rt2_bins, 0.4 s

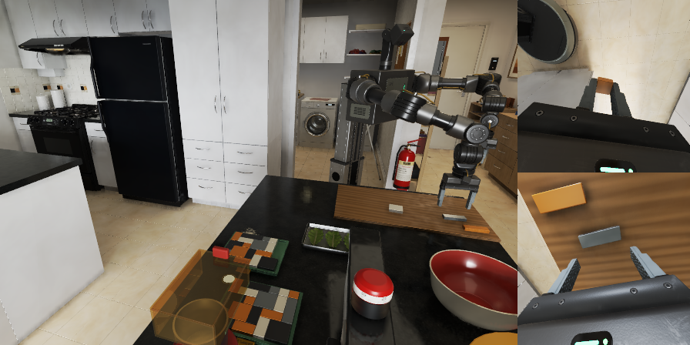R 614 -333 971, 0 0 -100, -78 -63 0, 90. L 517 212 1012, 0 0 -100, 95 30 0, 25. Base. Camera 940 -1549 1496, -74 57 -36, 61 79 0

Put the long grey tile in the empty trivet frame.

0 138 115 115 128 128 130 47 128 128 128 128 128 128 207 128 128 128
